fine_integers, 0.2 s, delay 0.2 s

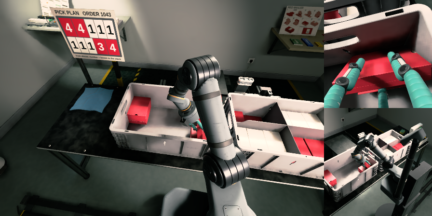R 508 31 173, 3 -58 -82, -85 -44 28, 58. Base. Head 10 49. Camera 17 182 872, 65 12 -75, 17 -98 0
50769,3071,17265,22602,-12537,4312,5827,0,0,0,1752,8483

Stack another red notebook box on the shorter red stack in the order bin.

50731,3270,17054,22803,-12626,4122,11097,2,-6,0,1748,8483
